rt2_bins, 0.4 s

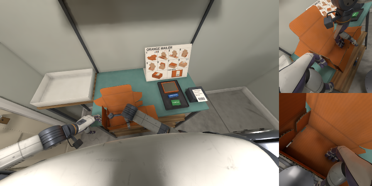R 320 40 885, -40 4 -92, 92 4 -40, 81, tips 15 -2 125, 21 94 126, 4 93 125, -12 91 121, -28 93 108. L 290 232 970, -7 -12 -99, -85 53 -1, 53, tips 16 -17 125, 23 -86 126, 6 -85 125, -10 -40 62, -21 -39 57. Base. Head -9 57. Camera 118 -11 1568, 53 -8 -84, -15 -99 0

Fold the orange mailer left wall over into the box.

0 128 128 128 128 128 128 56 128 125 128 129 129 127 128 127 128 128 127 128 128 127 129 139 123 133 151 136 78 75 127 140 128 129 123 128 128 123 129 128 128 132 128 128 130 128 128 128 128 128
